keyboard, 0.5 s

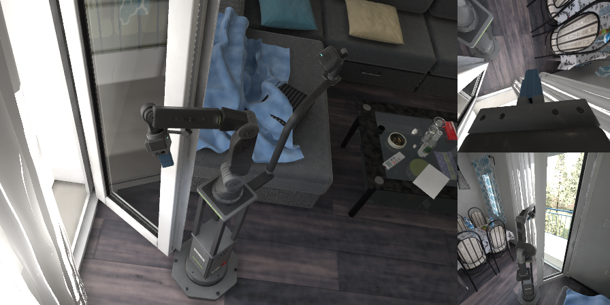R -18 1266 826, 37 79 -49, -6 -51 -86, 0. Camera 2531, 12 81 57, 99 -15 0

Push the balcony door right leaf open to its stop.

> a9 f64 w66 i18 q7 l6
